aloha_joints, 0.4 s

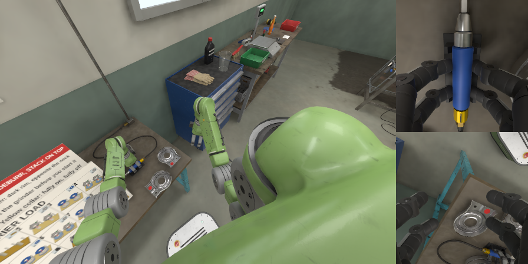R joints 19 -16 60 73 125 153 -37, 464 -292 192, 7 13 -99, -74 67 4, 67, tips 19 -46 147, 18 36 146, -18 37 146, -18 -38 147. L joints -12 35 9 38 150 98 0, 608 84 32, 0 0 -100, 95 30 0, 16, tips 19 16 146, 18 -16 146, -18 -16 146, -18 16 146. Torso joints 830. Base. Camera 96 -44 849, 49 -35 -80, -57 -82 0
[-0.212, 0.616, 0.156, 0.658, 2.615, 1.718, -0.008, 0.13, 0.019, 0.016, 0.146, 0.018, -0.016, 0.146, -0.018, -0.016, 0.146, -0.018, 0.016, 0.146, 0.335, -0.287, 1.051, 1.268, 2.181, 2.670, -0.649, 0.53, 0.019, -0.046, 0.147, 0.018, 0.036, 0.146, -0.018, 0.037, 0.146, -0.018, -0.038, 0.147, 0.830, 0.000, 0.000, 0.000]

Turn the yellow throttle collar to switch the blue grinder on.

[-0.212, 0.608, 0.163, 0.668, 2.611, 1.728, -0.012, 0.01, 0.019, -0.013, 0.129, 0.018, 0.027, 0.118, -0.018, 0.027, 0.118, -0.018, -0.026, 0.118, 0.122, -0.250, 1.043, 1.299, 2.297, 2.658, -0.721, 0.32, 0.019, -0.029, 0.147, 0.018, 0.026, 0.147, -0.018, 0.026, 0.146, -0.018, -0.027, 0.147, 0.830, 0.000, 0.000, 0.000]
